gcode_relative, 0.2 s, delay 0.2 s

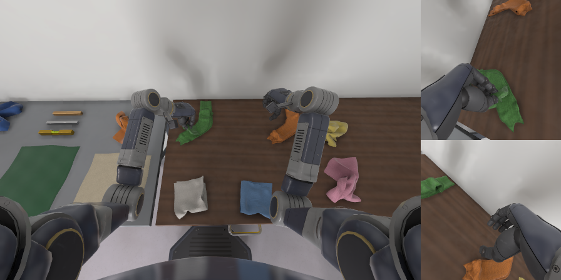R 560 -230 964, 15 3 -99, 97 21 15, 45, tips 15 17 125, 21 77 125, 4 77 125, -12 77 122, -28 79 110. L 547 93 886, 1 -2 -100, -60 80 -2, 0, tips 15 -39 125, 22 -52 126, 4 -51 125, -13 -47 122, -28 -49 109. Base. Head 0 57. Camera 103 0 1470, 54 0 -84, 0 -100 0

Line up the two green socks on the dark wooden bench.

T1 G91 G1 X0.0 Y0.0 Z0.0 A0.0 B0.0 C0.0 S44.7
T2 G91 G1 X-4.0 Y5.6 Z-12.8 A0.0 B0.1 C-0.3 S0.6
